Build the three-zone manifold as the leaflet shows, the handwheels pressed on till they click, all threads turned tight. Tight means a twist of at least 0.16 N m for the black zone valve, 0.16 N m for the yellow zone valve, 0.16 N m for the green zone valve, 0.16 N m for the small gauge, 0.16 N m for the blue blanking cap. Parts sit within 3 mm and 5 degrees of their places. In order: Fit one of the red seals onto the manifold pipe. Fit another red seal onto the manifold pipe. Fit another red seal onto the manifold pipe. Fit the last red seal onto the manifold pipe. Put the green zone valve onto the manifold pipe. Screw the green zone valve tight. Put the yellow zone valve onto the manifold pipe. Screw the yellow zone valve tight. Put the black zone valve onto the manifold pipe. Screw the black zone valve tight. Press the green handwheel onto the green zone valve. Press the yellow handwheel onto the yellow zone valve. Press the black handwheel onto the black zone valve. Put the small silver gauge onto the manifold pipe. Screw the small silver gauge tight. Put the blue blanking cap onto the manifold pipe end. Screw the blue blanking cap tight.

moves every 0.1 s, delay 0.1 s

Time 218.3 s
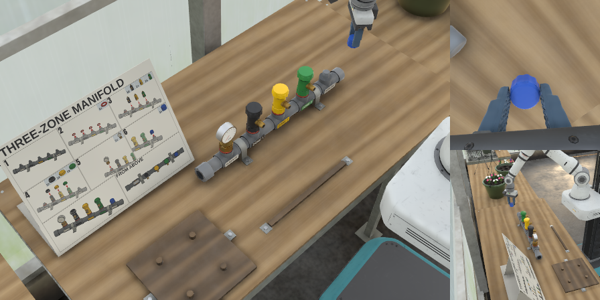C552 R586786576500600500494500600035e607657519

R476483467499445500500
R477484466500445501500
R477486465499445501500
R476488465499445500500
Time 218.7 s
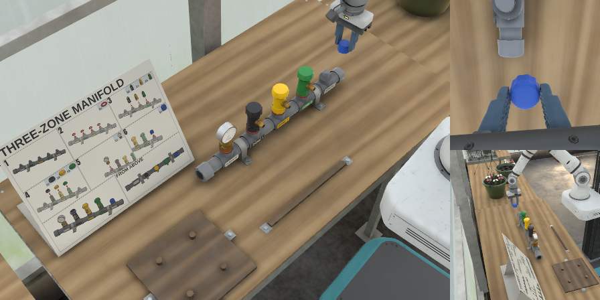C552 R576778560500600500419500558035e602648510

R475492465499446500500
R475497465500447501500
R479504469500455501500
R483509476500467501500
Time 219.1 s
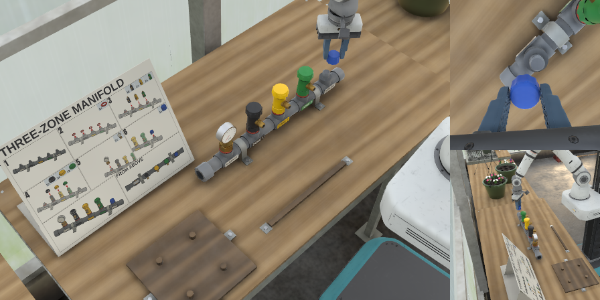C552 R566776546500600500401500486035e597643501

R491508487499482500500
R497504495499493500500
hold
hold
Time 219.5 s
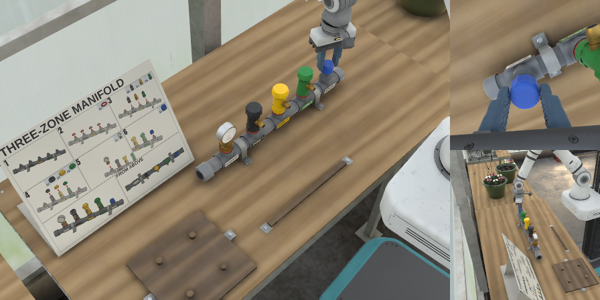C552 R562779541500600500407500463035e594643499

R500501502
R500503502
R501506502
R501507501
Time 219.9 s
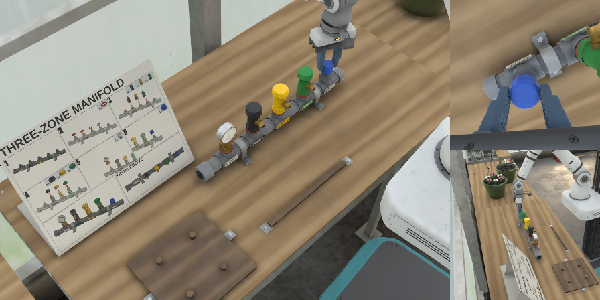C552 R562779541500600500407500464035e593644499

R500508500
R500509500
R500509500
R500508500
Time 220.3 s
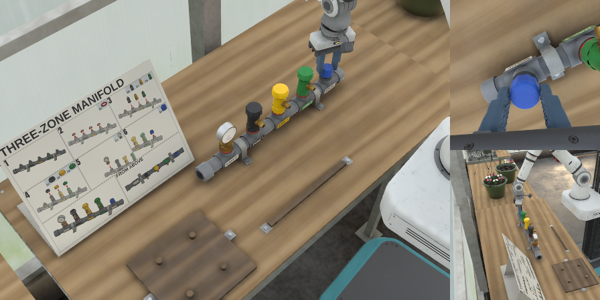C552 R562783542500600500407500464035e592646501

hold
R500503500
hold
hold
R500503500501523500500
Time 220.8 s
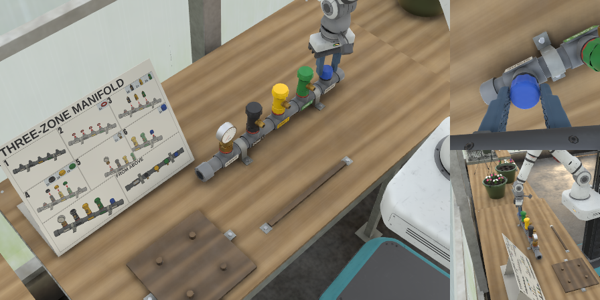C552 R562784541500600500407500464035e592647502

R500503500501546500500
R500502500500558500500
R500502500500559500500
R500502500500560500500
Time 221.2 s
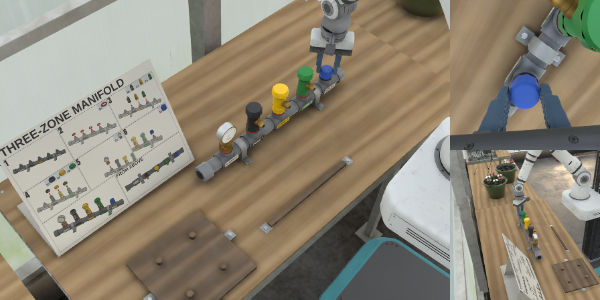C552 R562784541500600500403500524035e592647502

R500502500500560499500
R500502500500560499500
R500502500500559499500
R499502500500559500500
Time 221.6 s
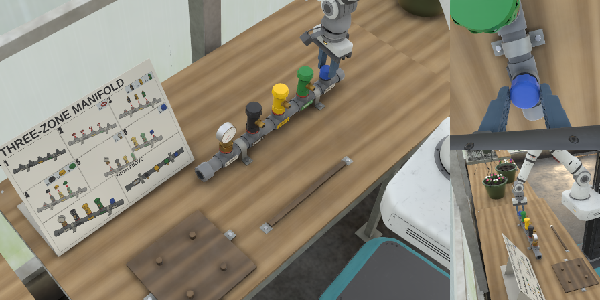C552 R563784541500600500444500583035e592647502

R499502500500559500500
R499502501500560500500
R499501501500560500500
R499501501500560499500
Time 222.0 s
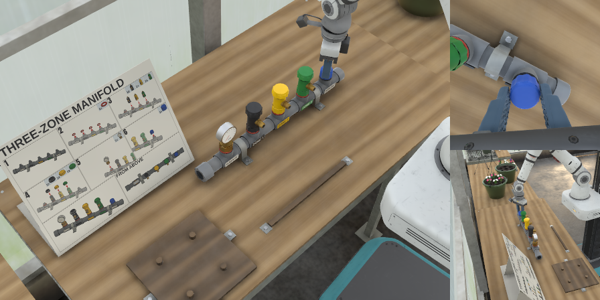C552 R563784541500600500534500594035e592647502

R499501501500559499500
R499501501501559500500
R500501501501560500500
R500501501501560499500
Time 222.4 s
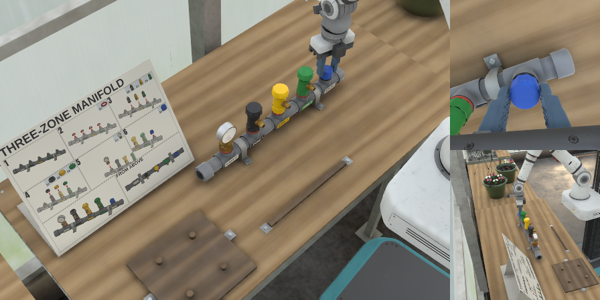C552 R563784541500600500593501538035e592647502

R500501501500559499500
R500501501500559499500
R500501501500560499500
R500500501500560499500
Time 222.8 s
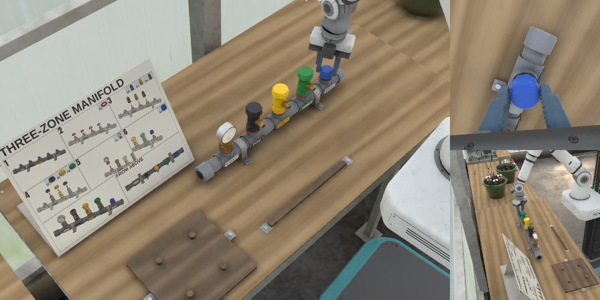C552 R562784541499600500594501466035e592647502

R500500501500559499500
R500500501500559499500
R501500501500559499500
R501500501500560499500
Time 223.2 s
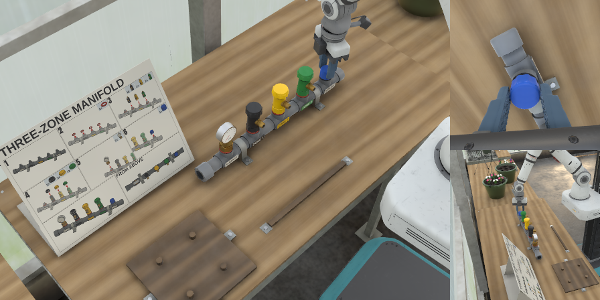C552 R562784541500600500528500404035e592647502

R501500501500560499500
R501500501500559499500
R501500500500555499500
R501500500500536500500
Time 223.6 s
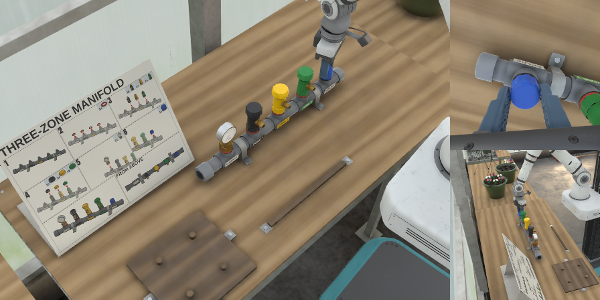C552 R562784541500600500448500415035e592647502

R500500500500515500500
hold
hold
R500500500500500500510
hold
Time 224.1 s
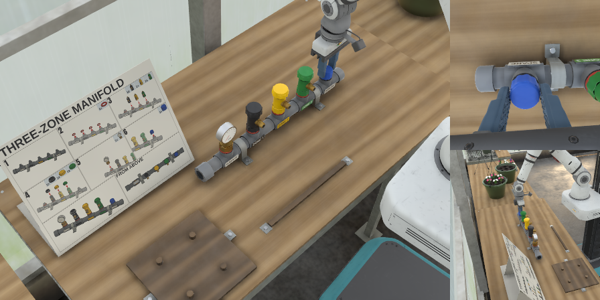C552 R562784541500600500430500428035e592647502

hold
hold
hold
hold
R501499500500496500500
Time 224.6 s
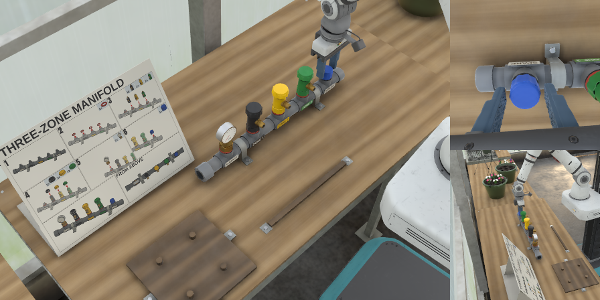C552 R562784541500600500430500429045e592647502

R501499500500477500500
R500500500500456500500
R500500500500445500500
R500500500500443500500
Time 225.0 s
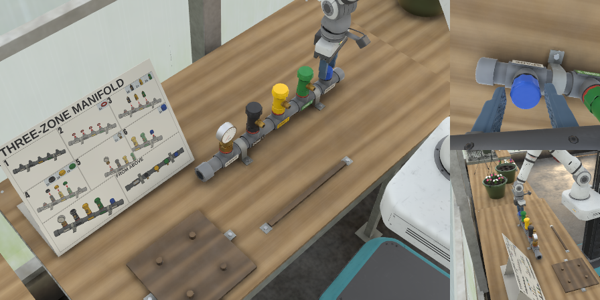C552 R563784542500600500455500411045e592647502

R500500500500443501500
R500500500500442501500
R500500500500442500500
R500500500500442500500
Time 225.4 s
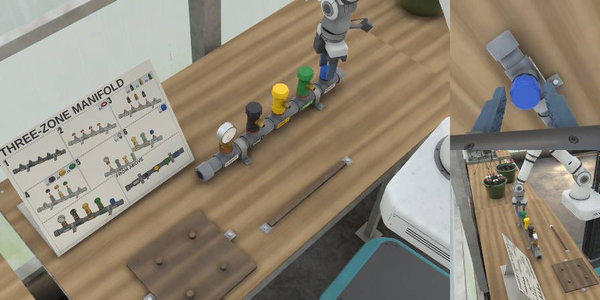C552 R562784542500600500535500406045e592647502

R500500500499443500500
R500500500499443500500
R500499500500443500500
R500499499500442501500
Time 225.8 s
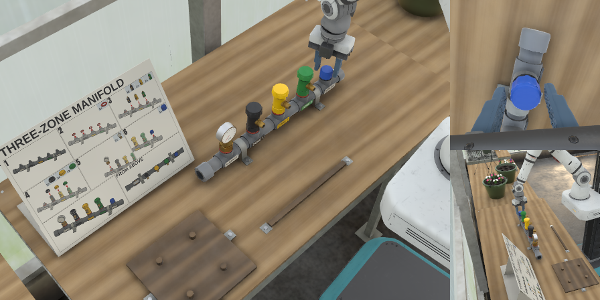C552 R562784542500600500592500461045e591647502

R500500499500442501500
R500500500500442500500
R500500500500442500500
R500500500500443500500
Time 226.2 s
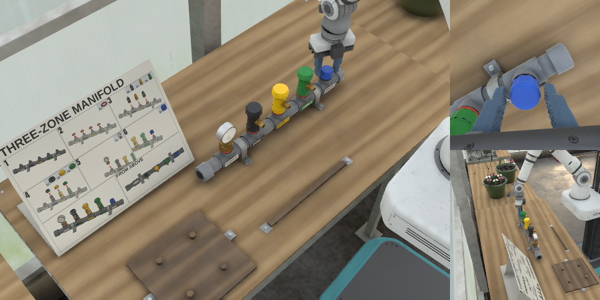C552 R562784541500600500591500541045e592647502

R501500500500443500500
R501500500500442500500
R500499500499442500500
R500499500499443500500
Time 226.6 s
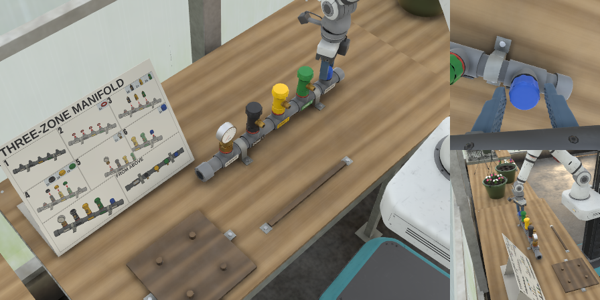C552 R562784541500600500532500595045e592647502

R500500500500443500500
R500500500500446500500
R500500500500465500500
R500500500500486500500
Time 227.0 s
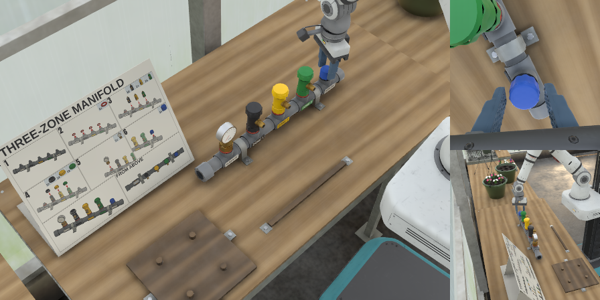C552 R562784541500600500462500593045e591647502

hold
hold
R500500500500500500479
hold
hold
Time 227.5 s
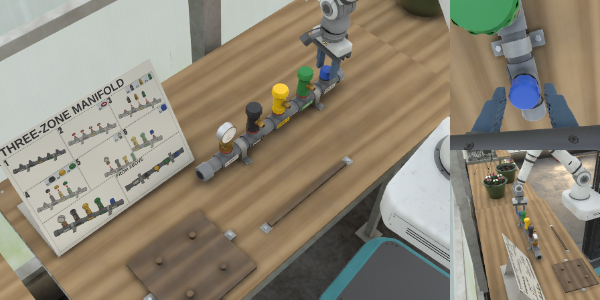C552 R562784542500600500443500582045e591647502

hold
hold
hold
R500499501500504501500
R500499501500523500500
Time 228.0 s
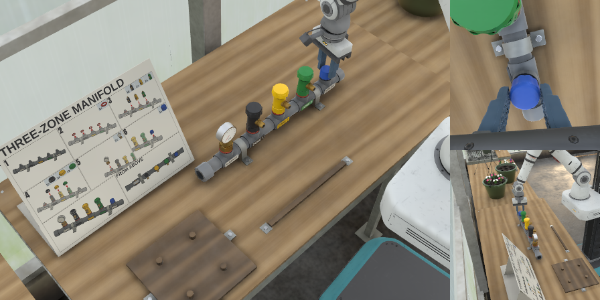C552 R562785541501600500443501582035e591647502

R500499501501544500500
R500499501501555500500
R500499501501558500500
R500499501501558500500
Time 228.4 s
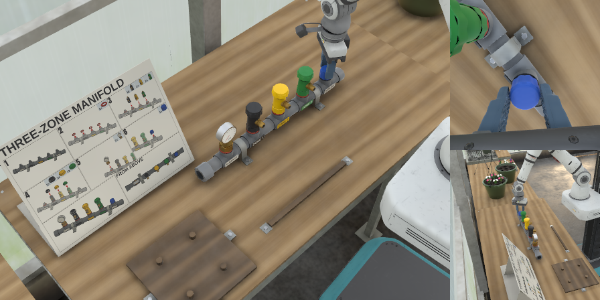C552 R562785541500600499491501600035e592647502

R500499501501558499500
R500499501501557499500
R500499501501557499500
R500499501501558500500
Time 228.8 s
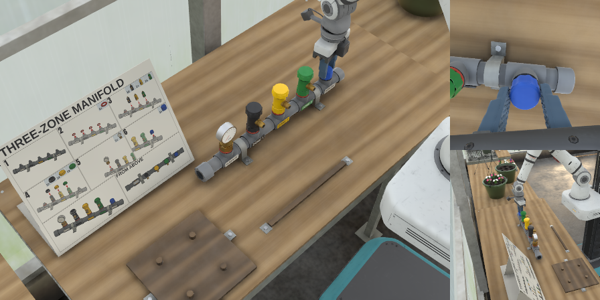C552 R562785541500600499566500575035e592647502

R500499501501558499500
R500499501501557499500
R500499501501557499500
R500499501501558499500
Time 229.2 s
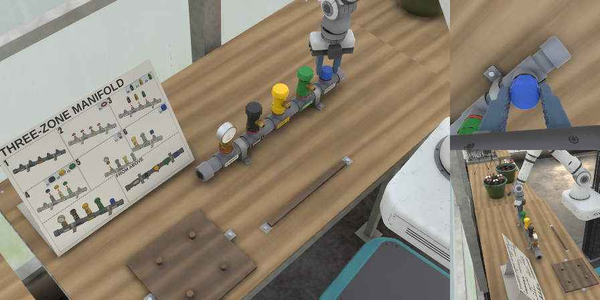C552 R562785541500600500600500503035e592647502

R500499501501558499500
R500499501500557499500
R500499501500557499500
R500499501500558499500
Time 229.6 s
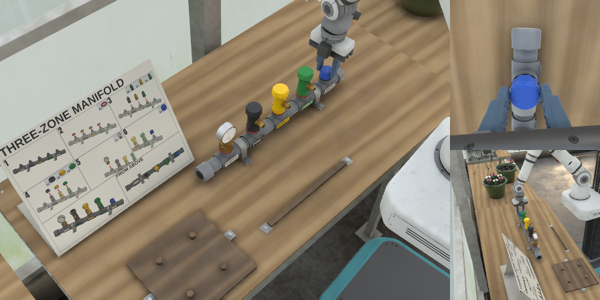C552 R562785541500600500570500429035e592647502

R500499501500558499500
R500499501500557499500
R500499501500557499500
R500499501500558500500
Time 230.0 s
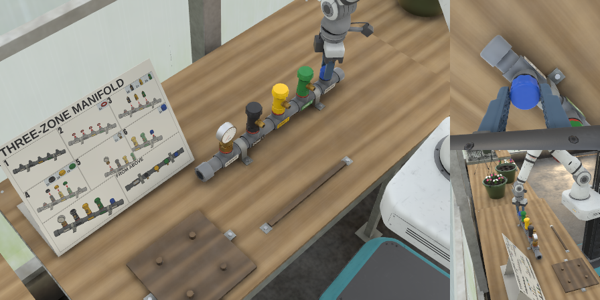C552 R562785541500600500496500400035e591647502

R500499501501554500500
R500499501501535500500
R500499501500514500500
hold
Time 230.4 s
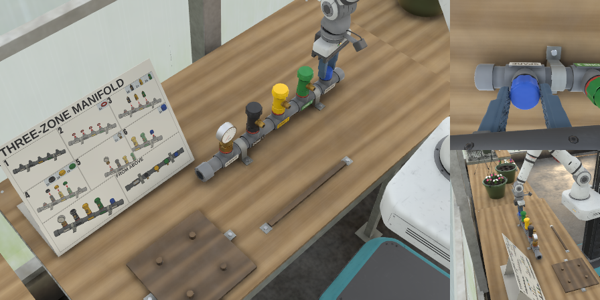C552 R562785541500600500432500426035e591647502

hold
R500499501501499500510
hold
hold
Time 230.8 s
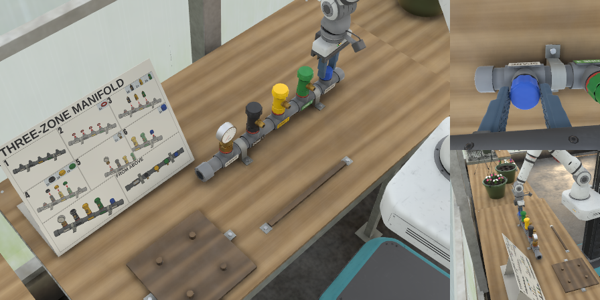C552 R562785541500600500431500428038e591647502

hold
R500500499500496500500
R500500499500477500500
R500500499500457500500
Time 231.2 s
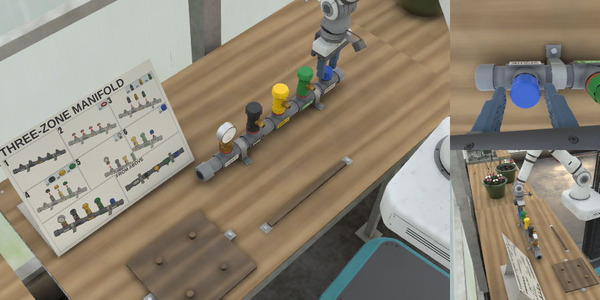C552 R562785542500600500432500427045e591647502

R500500500499445500500
R500500500499443500500
R501500500500442500500
R501500500500442501500
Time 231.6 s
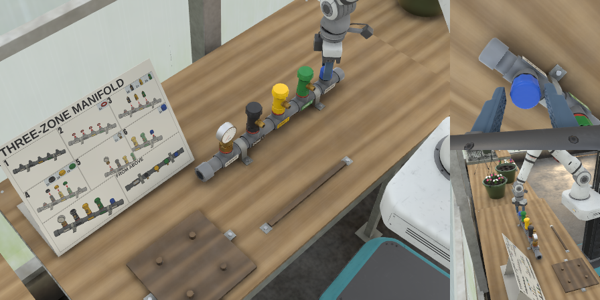C552 R562785542500600500495500400045e591647502

R500500500500442501500
R500500500500443500500
R500500500500443500500
R500499500499442500500
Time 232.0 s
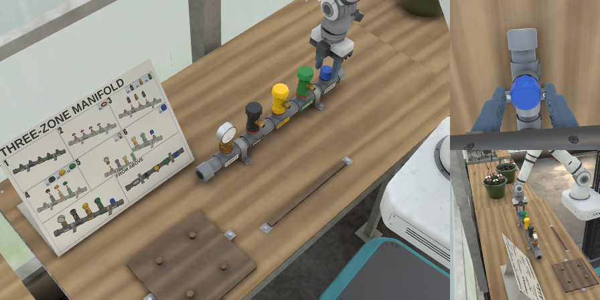C552 R562785542500600501577500436045e591647502

R500500500499442500500
R500500500500442500500
R500500499500442500500
R500499500500443500500
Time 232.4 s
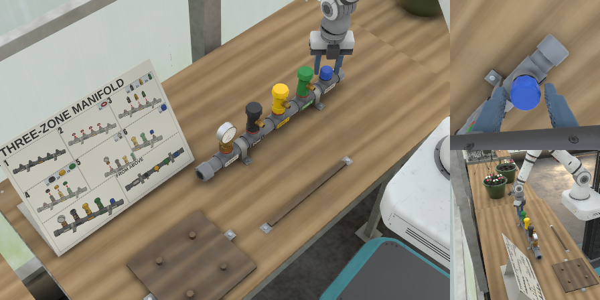C552 R562785542500600500600500502045e591647502

R500500500499443500500
R500500500499442501500
R500500500500442501500
R501499500500442500500
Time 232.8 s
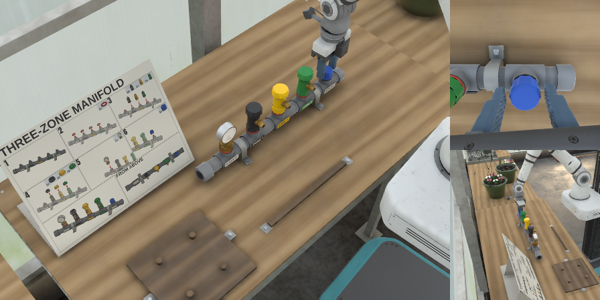C552 R562785541500600500558501581045e591647502

R500499500500442500500
R500500500500443500500
R500500500500443500500
R500500499500446500500
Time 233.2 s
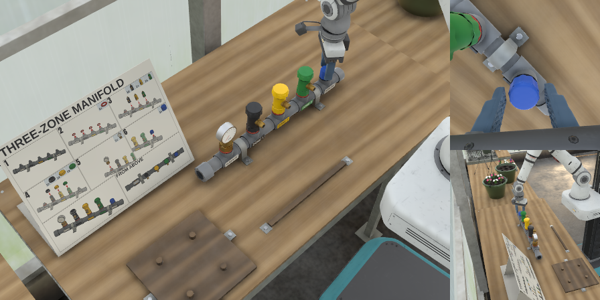C552 R562785542500600500481500598045e591647502

R500500500500465500500
R500500500500486500500
hold
hold
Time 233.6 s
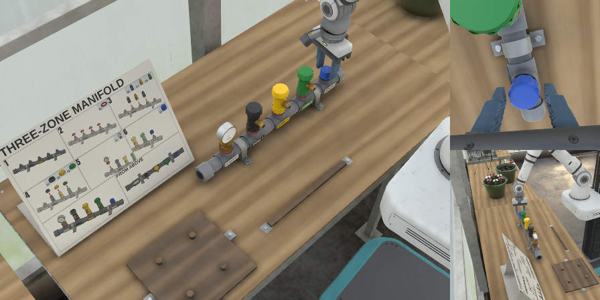C552 R562785541500600500442500582045e591647502

R500500500500500500479
hold
hold
hold
R500499501500504500500
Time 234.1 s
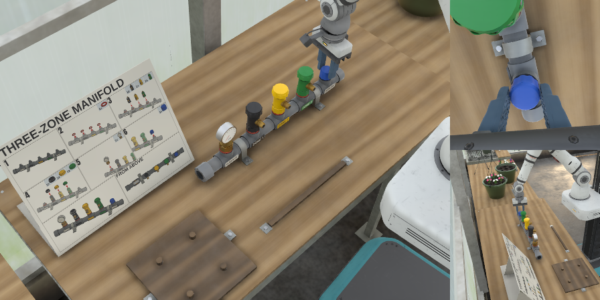C552 R562785541500600500442500582035e591647502

R500499501500523500500
R500499501500544500500
R500499501500556500500
R500499500501558500500
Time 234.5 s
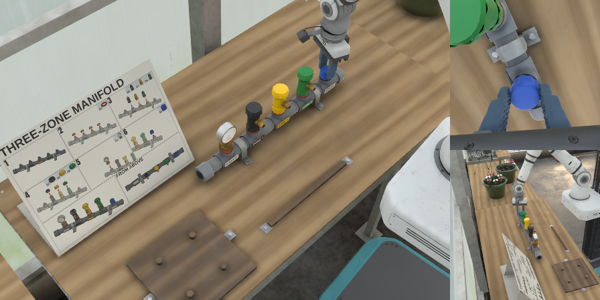C552 R562785541500600500469500595034e591647502

R500499500501558500500
R500499500500558500500
R500499500500558500500
R500499500501558499500
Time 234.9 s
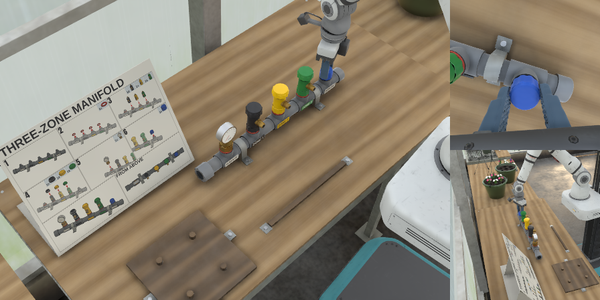C552 R562785541500600500549500587034e591647502

R500499500501558499500
R500499500500558499500
R500499500500557499500
R500499500501557499500
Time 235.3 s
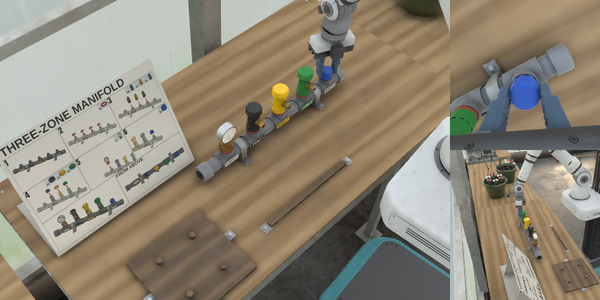C552 R562785541500600500594501533034e591647502

R500499500501558499500
R500499500500558499500
R500499500500558499500
R500499500500558499500
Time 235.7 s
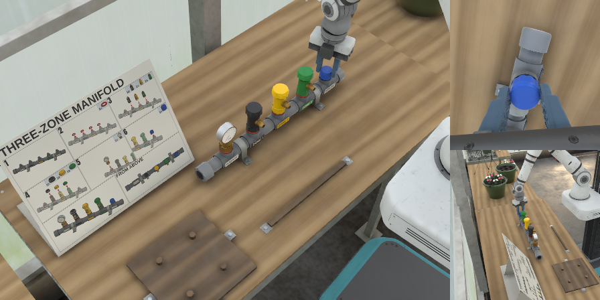C552 R562785541499600500583501445034e591647502

R500499500500558499500
R500499500500557499500
R500499500500557499500
R500499500500558499500
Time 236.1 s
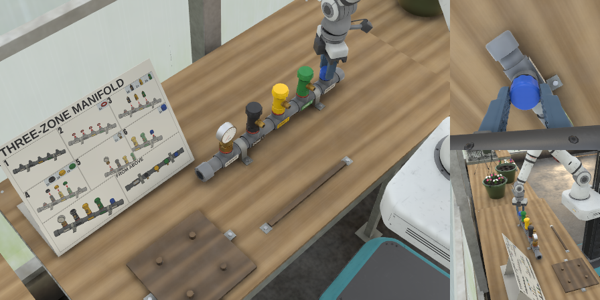C552 R562785541500600500526501404034e591647502

R500499500500558500500
R500499501500554500500
R500499501500535500500
R500499501500514500500
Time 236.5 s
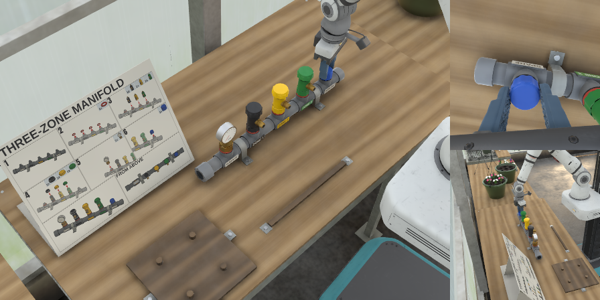C552 R562785541500600500441500420034e591647502

hold
R500499501500500500500
hold
R500499501500500500511
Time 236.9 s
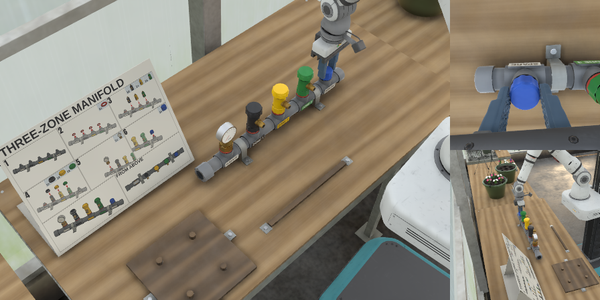C552 R562785541500600500431500428034e591647502

hold
hold
hold
R500500499500496500500
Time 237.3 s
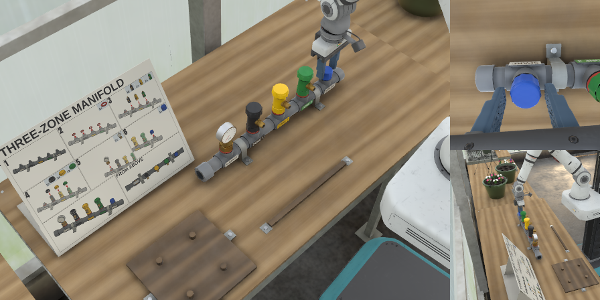C552 R562785542500600500431500428045e591647502

R500500499500477500500
R500500499500456500500
R500500500499444500500
R500500500499442500500
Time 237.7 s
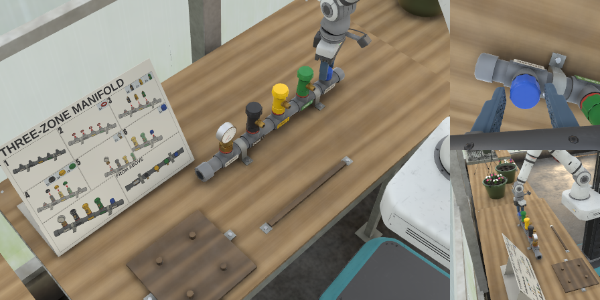C552 R562785541500600501456501410045e591647502

R500500500499442501500
R501500499500443501500
R501500500500443501500
R500500500500442500500
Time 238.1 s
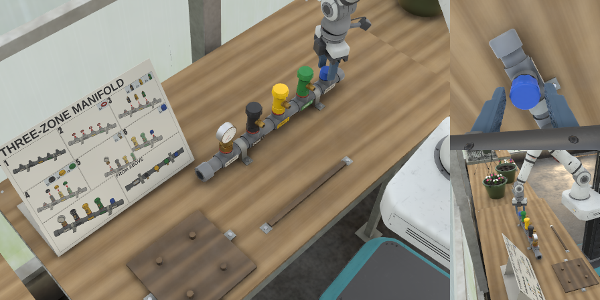C552 R563785541500600500545500411045e591647502

R500500500500442500500
R500499500500442500500
R500499500499442500500
R500500500499442500500
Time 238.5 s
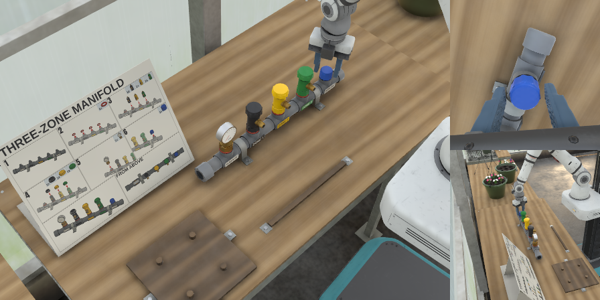C552 R562785541500600500596500473045e591647502

R500500500500443500500
R500500500500443501500
R500499500500442501500
R500500500500442500500
